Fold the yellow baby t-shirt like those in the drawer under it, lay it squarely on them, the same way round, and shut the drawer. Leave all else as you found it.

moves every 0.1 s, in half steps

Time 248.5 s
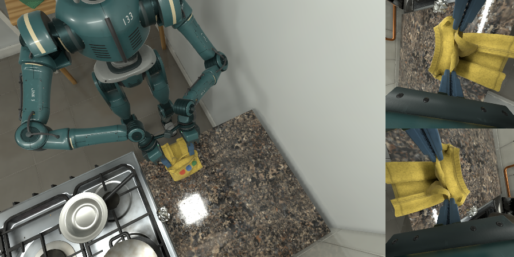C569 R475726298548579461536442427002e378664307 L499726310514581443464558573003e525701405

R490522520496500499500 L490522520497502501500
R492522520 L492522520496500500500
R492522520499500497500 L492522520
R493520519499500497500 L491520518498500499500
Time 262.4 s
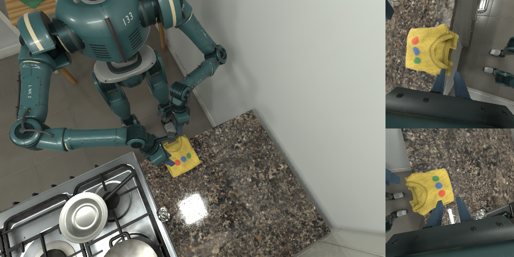C569 R477715301543588482541463417034e380656306 L485733338495593463458532585021e526706419

R489442534475504499513 L506476502499500497508
R489448534478504500500 L504476500499500497500
R490456535481504499511 L507478498499500497507
R491462533481504499500 L505480498499500497500
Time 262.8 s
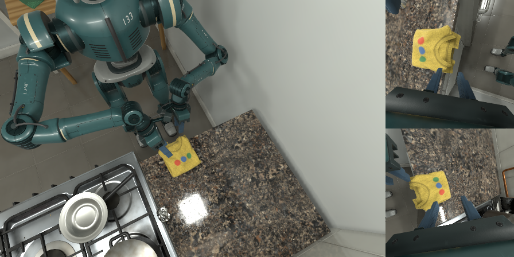C569 R475704309544584467538450422054e380650306 L486728338497593462459533585036e527705417

R492468531483504500507 L507482498499500497505
R492474527487504499500 L505484498
R494482519491502501500 L505490498498500499500
R499492508496500500500
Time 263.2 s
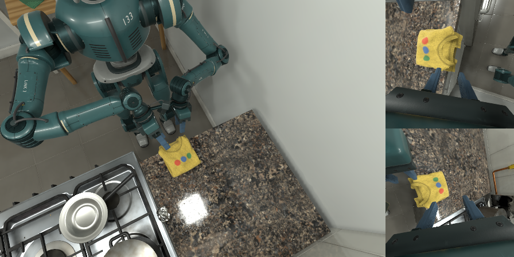C569 R473699313543580459536443426060e382646306 L487725338498592461459534585041e528703416

L500500500
R500500500
hold
B497499500
B487496500
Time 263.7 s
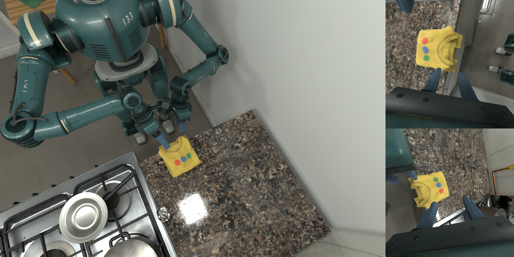C569 R473699314543580459536443426060e382646306 L487725339497592462459534585041e527704416

B473492500
B460487500
L496496505 B450484500
B444482500
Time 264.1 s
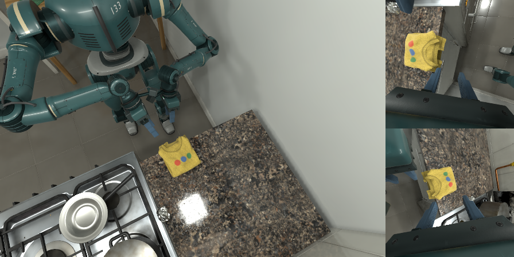C569 R460699327543580459536443426060e371646317 L473725352497592461459534585041e516703428

B441482500
B442482500
B448484500
B457486500
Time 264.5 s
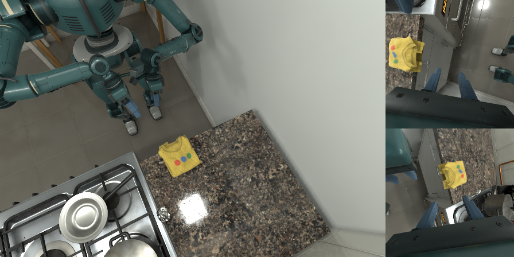C569 R443699346543580459536442427060e353646336 L456725370498592461459535584041e499704446

B469490500
B482494500
hold
hold
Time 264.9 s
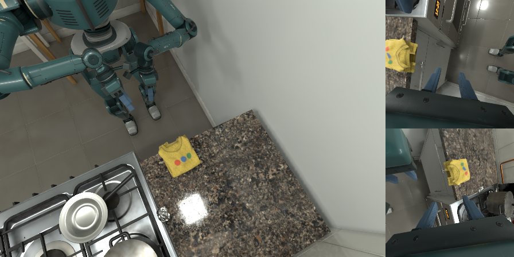C569 R438699350543580459536442427060e347646343 L451725375498592461459535584041e492704453

hold
hold
hold
hold
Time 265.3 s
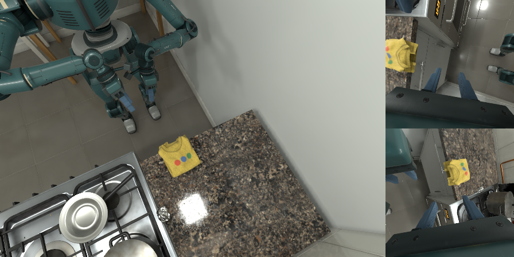C569 R438699350543580459536443426060e347646342 L452725375498592461459534585041e493704453

hold
hold
R500506500e500506500 L500506500e500506500
R500518500e500518500 L500518500e500518500
R500534500e500534500 L500534500e500534500
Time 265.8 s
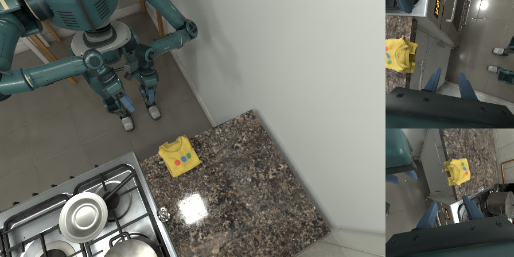C569 R438701350543580459536443427060e347648342 L452727375498592461459534585041e492705453

R500546500e500544500 L500546500e499544502
R500556500e500550500 L500556500e500546506
R500550500e500548500 L500550500e500544504
R500544500e500544500 L500544500e500542500
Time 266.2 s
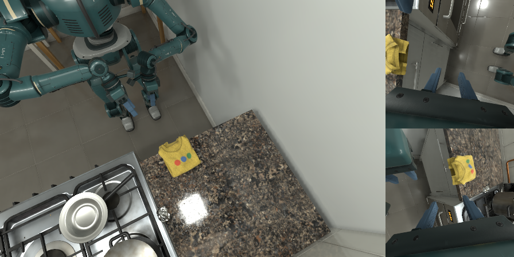C569 R438711350543580459536443426060e347658342 L452738375498592461459534585041e492714454

R500540500e500540500 L500538500e501542498
R500544500e500542500 L500542500e500542500
R500542500e500542500 L500542500e500542500
R500542500e500544500 L500544500e500542500
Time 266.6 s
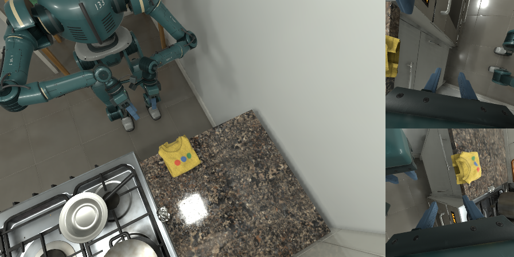C569 R438720350543580459536443426060e347667342 L452746375498592461459534585041e492723454

R500540500e500542500 L500542500e500542500
R500540500e500540500 L500540500e500542500
R500538500e500540500 L500538500e501542498
R500532500e498536499 L500532500e500540496
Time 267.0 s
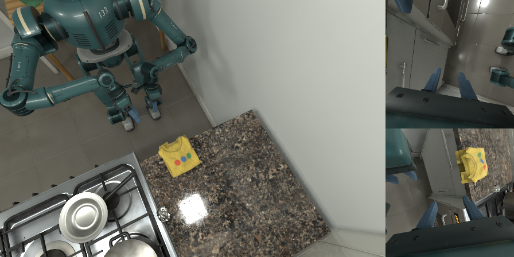C569 R438729350543580459536443426060e347675342 L452755375498592461459534585041e492732453

R500520500e498524499 L500518500e500530494
L500506500
hold
R500500500
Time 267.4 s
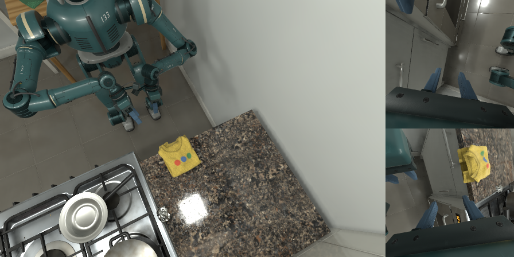C569 R438731350543580459536443427060e347678343 L452757375498592461459534585041e492736453

hold
hold
L510504497494500498500
L522508494488500493500
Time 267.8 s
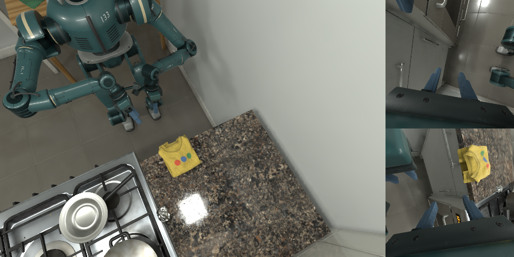C569 R438731350543580459536443426060e347678343 L452758375498592460459536584041e493736454

L532510491484500491500
L534510490482500491500
L539510490479500487500
L541512488477500487503
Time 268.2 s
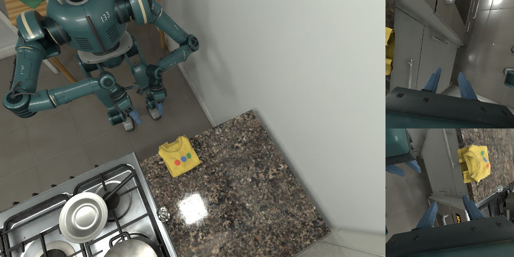C569 R438731350543580459536443426060e347678342 L460760373505586449463549579041e496735461

L545512485477500489500
L550512483475500488500
L551512479474500485496
L552512478474500485495
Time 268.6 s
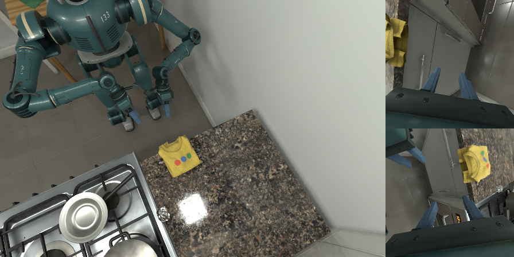C569 R438731350543580459536443426060e347678342 L470763369513574434469566568044e498733470

L555512476474502485500
L555512475475502486500
L557512471475500486500
L556512466477500489500
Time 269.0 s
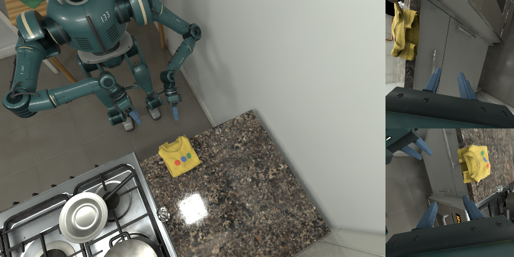C569 R438731350543580459536443426060e347678342 L482765364519559422477580555039e498733476

L555512466478500489500
L553510465478500489503
L551510464480500490500
L548508465482500491496
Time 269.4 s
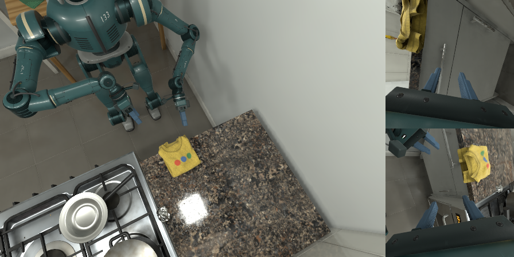C569 R438731350543580459536443426060e347678342 L493768356523545414484589542043e496735477

L548506465485498490500
L542508469486498492500
L536506474486500492500
L530506479490500494500
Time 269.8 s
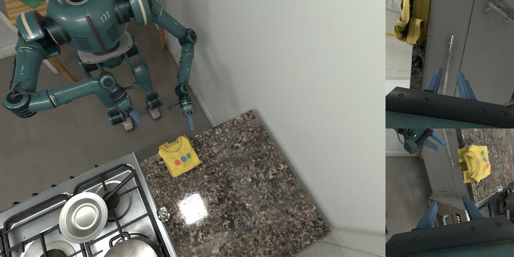C569 R438731350543580459536443426060e347678343 L502769350526534410490594532037e492739474

L518502488493500495500
L507500494
hold
L500500500
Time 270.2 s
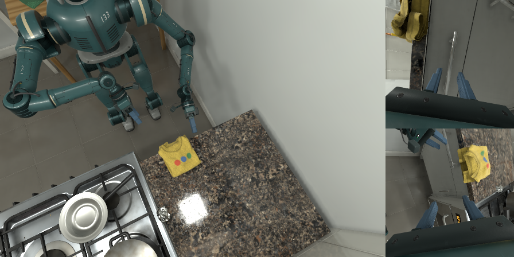C569 R438731350543580459536443426060e347678343 L505769348527531409492595530037e491740472

L501500498500500500503
L502504490
L504508478500500500495
L506510468
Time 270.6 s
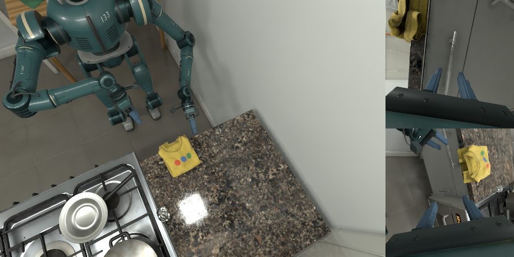C569 R438731350543580459536443426060e347678343 L505770346527531409492595530034e490741470

L510514463
L511514461
L510514463502500501497
L508512469
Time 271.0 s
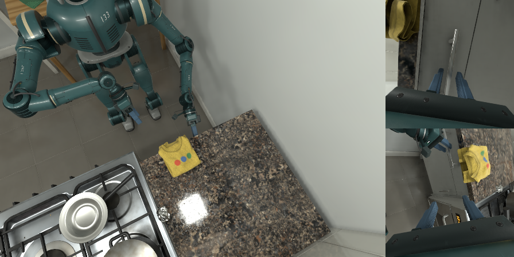C569 R438731350543580459536443426060e347678342 L507773338526531409492595530030e489741462

L506510474
L502506484
hold
hold
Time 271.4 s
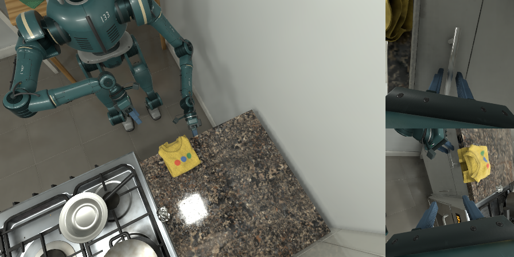C569 R438732350543580459536443426060e347678342 L508774334527531409491595530030e488741458

L499500502499500502493
hold
L500500500500500500493
L500500500500500500493
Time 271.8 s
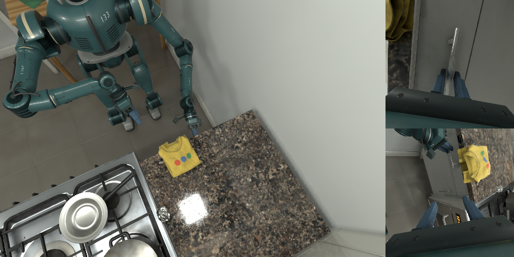C569 R438732350543580459536443426060e347678343 L508774335526531409491595530020e488741458

L500500500500500500493
L500500500500500500493
L500500500500500500495
hold
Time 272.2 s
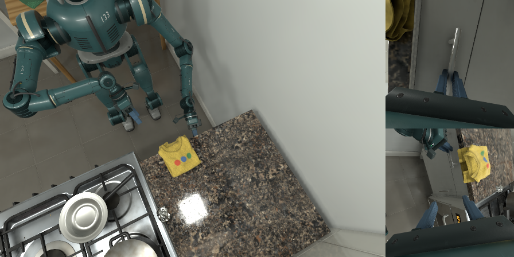C569 R438732350543580459536443426060e347678343 L508774335526531409490595530013e488741458

L500502500501500498495
L500502500501500498504
hold
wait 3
L499502504
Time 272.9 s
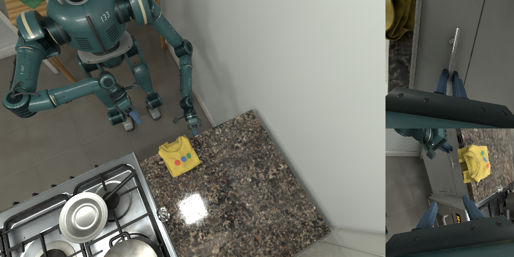C569 R438731350543580459536443426060e347678343 L508774335526531409490595529012e487742458

L496502511
L493502519
L487502527
L484502535
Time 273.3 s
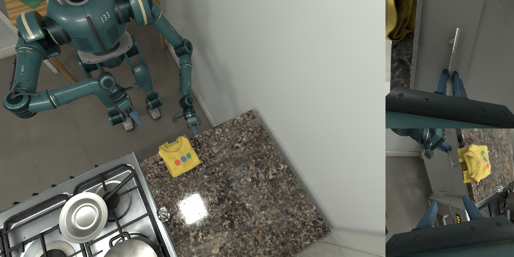C569 R438732350543580459536443426060e347678342 L508774336527531409490595529012e487742460

L483502538
L483502536
L486502535
L487502533
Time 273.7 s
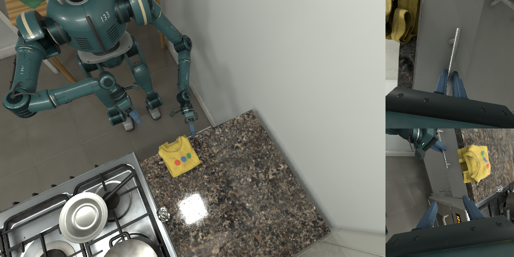C569 R438732350543580459536443426060e347678343 L503774344527531409490595529012e486744467

L486500535
L486500535
L486500535
L486500535
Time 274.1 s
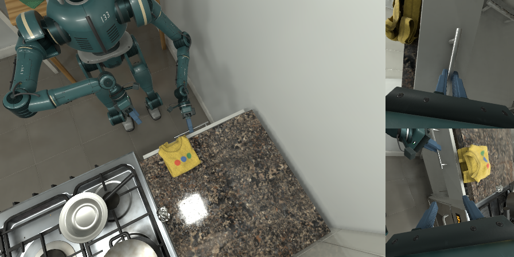C569 R438732350543580459536443426060e347678342 L500774351527531409489595529012e485744474

L488500536
L489500534
L489500532
L491500529
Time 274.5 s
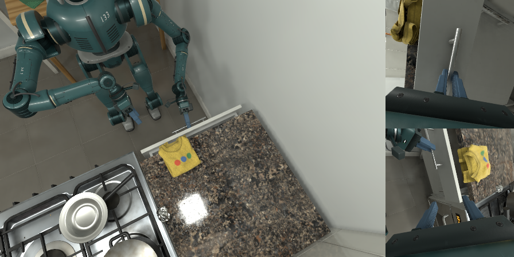C569 R438732350543580459536443426060e347678343 L497774357526531409489595529012e484745481

L491500529
L494500526
L495500524
L498500516
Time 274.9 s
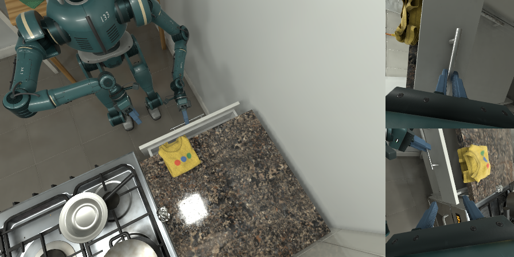C569 R438732350543580459536443426060e347678343 L494774362526531409489595529012e482745485

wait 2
L505500504
hold
B497500500
B487500500
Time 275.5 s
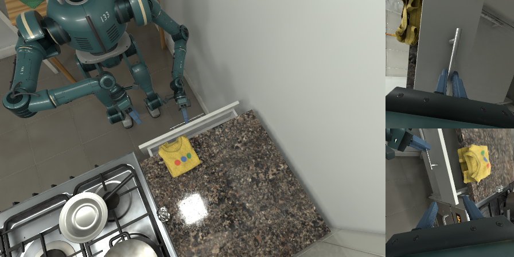C569 R438732350543580459536443426060e347678343 L494774362526531409489595529012e482745487

B473500500
B459500500
B448499500
B441499500
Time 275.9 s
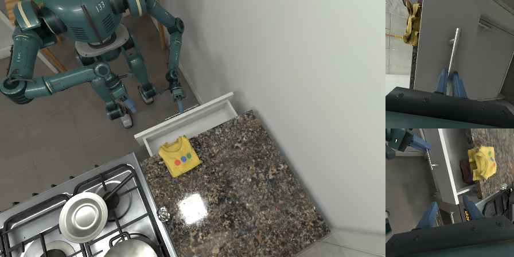C569 R430732367543580459536443426060e340678356 L486774378526531409489595529012e475745500

B437499500
B439500500
B443500500
B452499500
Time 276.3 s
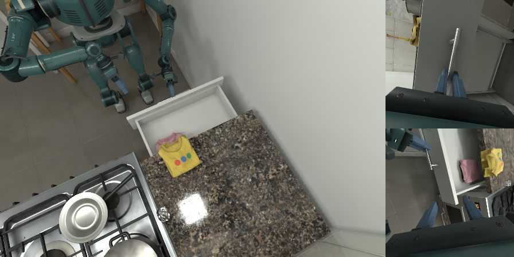C569 R418731390543580459536443427060e328678380 L474774402526531409489595529012e463745523

B462499500
B476500500
B490500500
hold
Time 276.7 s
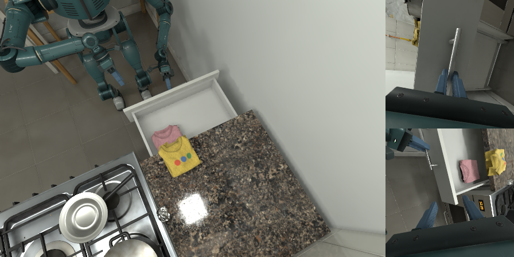C569 R414731398543580459536442427060e323678390 L470774410526531409489595529012e458745534

hold
hold
hold
hold
L499500502500500500500
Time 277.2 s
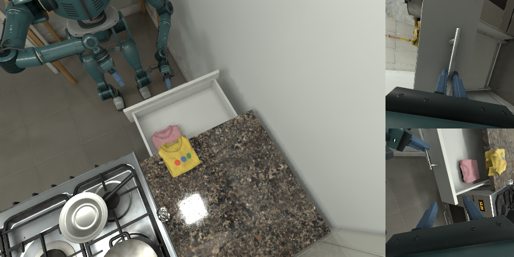C569 R415731397543580459536443426060e323678389 L470774410526531409489595529012e458745534

L498500506
L496500511
L495500513
L495500513
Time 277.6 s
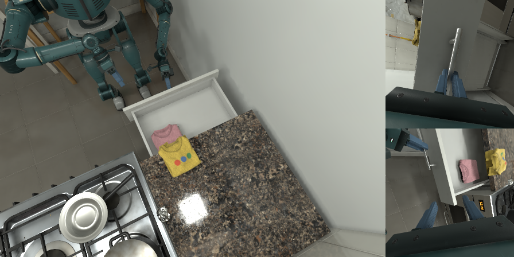C569 R415732397543580459536443426060e323678390 L469774412526531409488595529012e457745535

L496500511
L495500513
L495500513
L495500513
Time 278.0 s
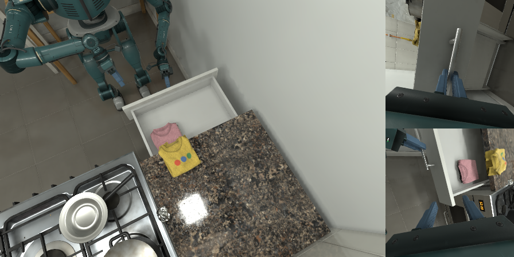C569 R415732397543580459536443426060e323678390 L468774414526531409488595529012e456745538

L496500511500500500500
L495500513
L495500513
L495500513
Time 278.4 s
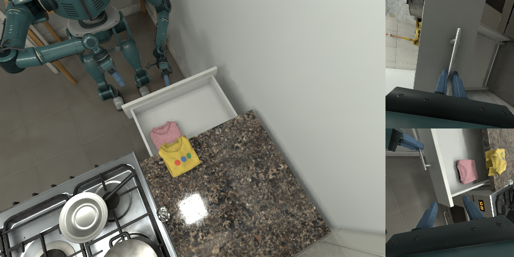C569 R415732397543580459536443426060e323678390 L467774416526531409488595528012e455745540

L496500511
L495500513
L495500513
L495500513
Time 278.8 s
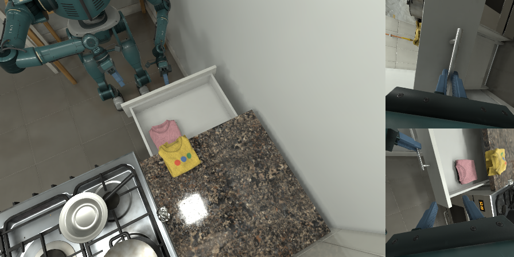C569 R415732397543580459536443426060e323678390 L466774418526531408488595528012e454745542

L496500511
L496500511
L495500513
L495500513
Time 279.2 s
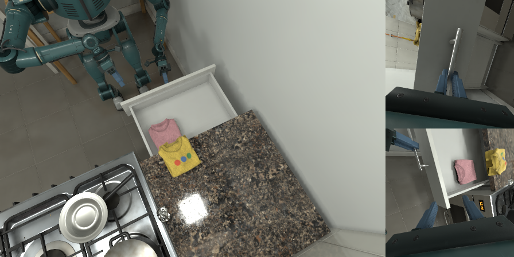C569 R415732397543580459536443426060e323678390 L465774420526531408488595528012e453744544

L495500513
L496500511
L495500513
L497500514
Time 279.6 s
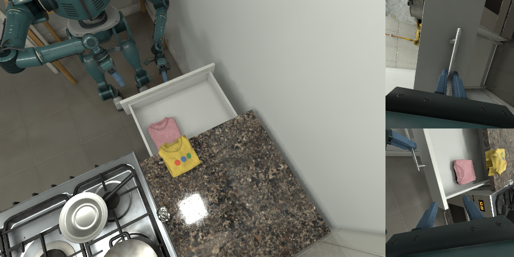C569 R415732397543580459536443426060e323678390 L464774422526531408488595528012e452744546

L497500514
L497500512
L497500512501500498500
L497500514
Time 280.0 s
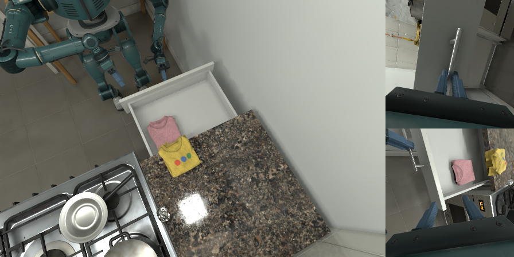C569 R415732397543580459536443426060e323678390 L463774424526531408487595528012e451744548

L497500514
L497500514
L497500512
L498500510
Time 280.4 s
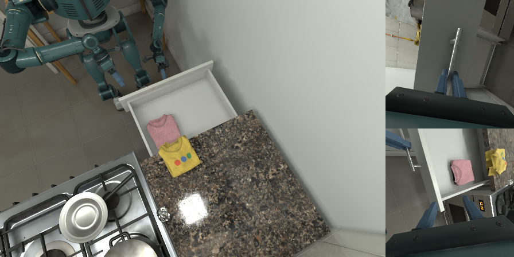C569 R415732397543580459536443426060e323678390 L462774426526531408487595528012e449744550

hold
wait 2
L500500500500500500500
hold
hold
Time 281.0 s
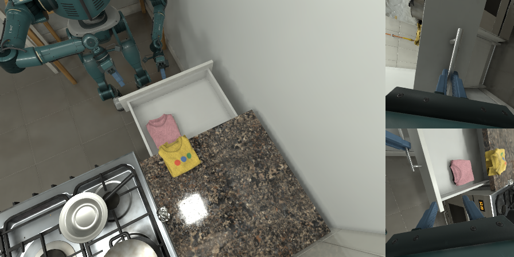C569 R415732397543580459536443426060e323678390 L462774426526530408487595528012e449744550

hold
L500500500501500498519
hold
hold
hold
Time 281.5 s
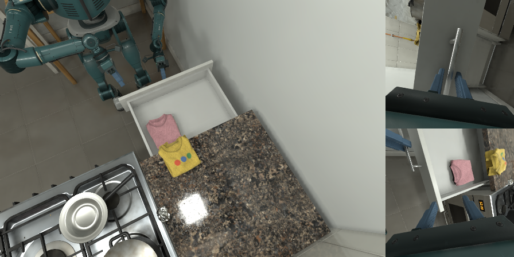C569 R415732397543580459536443426060e323678390 L462774426526530408487595528031e449744550

hold
hold
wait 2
L500500506
L497498518501500496500
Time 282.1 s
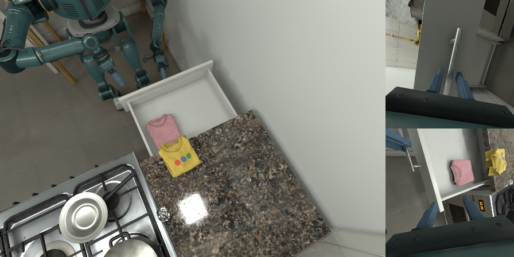C569 R415732397543580459536443426060e323678390 L462774427526531408488595528031e449744551

L495498528500500496500
L493496529498498495500
L490492524498498495500
L493488519
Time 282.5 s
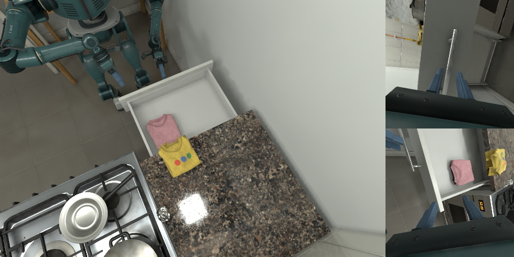C569 R415731397543580459536443426060e323678390 L460773433528529408491596528031e444743556

L492484514497500497500
L492476510495498496500
R501500498 L490470504
R504500491496500499500 L490464498496498499500
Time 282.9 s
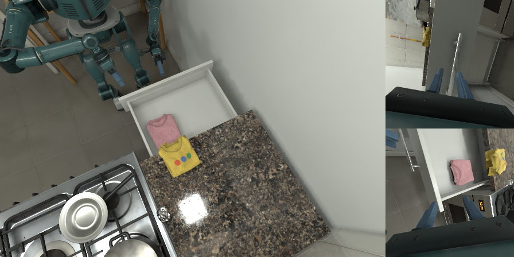C569 R415731397543580459536442427060e323678390 L458768434529526408493596525031e442742559

R508500486494502500504 L490458492494498498500
R509500484492502499500 L490454487
R509500482492502499500 L492450482496500500500
R511500478492502499500 L494448478496500500500
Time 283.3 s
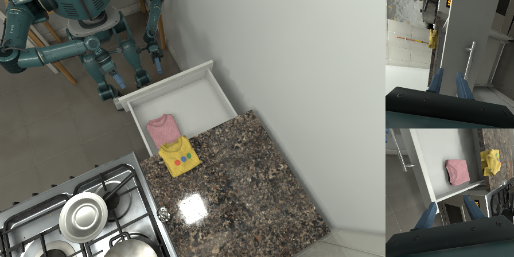C569 R417732393543577454535438430064e324679390 L456758431530523407493597522031e445741557

R513502477490502498500 L494448472
R513502477488502497500 L495448468
R515504478488502497500 L497450464502500501500
R516504476488502497500 L499454459504502501500
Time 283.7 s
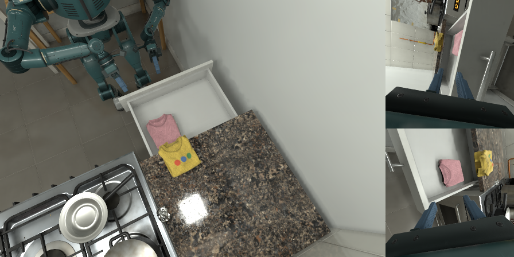C569 R420732388544572447533432434064e327679390 L455747424531523408493597522031e453742549

R518506477488502497505 L501458455506506500505
R520506476487502499500 L504466452506508500500
R522508477487502499500 L507474451508510501503
R522510477488502497500 L509480450509512504500
